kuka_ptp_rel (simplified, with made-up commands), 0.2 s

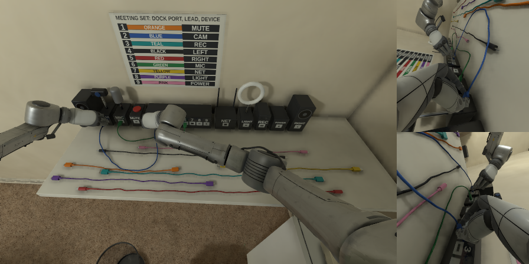R joints 53 3 -60 70 25 -41 -25, 720 202 45, 64 1 -77, 3 100 4, 2, tips 16 38 134, 17 64 136, 7 49 67, -11 47 60. L joints 44 61 -64 49 -27 52 32, 732 456 46, 62 -6 -78, 4 100 -5, 3, tips 16 -37 133, 17 -64 135, 7 -49 68, -11 -47 60. Torso joints 884. Base. Head 0 47. Camera 136 4 632, 68 0 -73, 0 -100 0

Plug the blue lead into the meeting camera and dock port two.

R: PTP_REL {A1 0.14, A2 0.04, A3 0.01, A4 -0.21, A5 0.25, A6 0.14, A7 -0.14}
R: GRIP(0.0)
R: SET_thumb({thumb_x 1.0, thumb_y 11.0, thumb_z -6.0})
R: SET_index({index_x 1.7, index_y -10.2, index_z -6.0})
L: PTP_REL {A1 -0.03, A2 -0.02, A3 0.01, A4 -0.08, A5 0.03, A6 0.05, A7 -0.07}
L: GRIP(0.0)
L: SET_thumb({thumb_x 1.0, thumb_y -7.0, thumb_z -4.0})
L: SET_index({index_x 1.5, index_y 7.0, index_z -3.1})
